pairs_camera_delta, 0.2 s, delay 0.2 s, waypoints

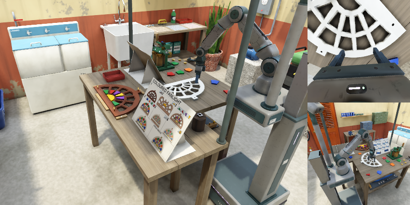R 342 -183 1789, -3 85 53, 33 -49 80, 89. Base. Camera 870, 3 -85 -53

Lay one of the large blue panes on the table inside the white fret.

position x=+97 y=-35 z=+61 rotation rx=-0.2 ry=-1.5 rz=-0.8 | base forward=+0 left=+0 turn_left=+0.0
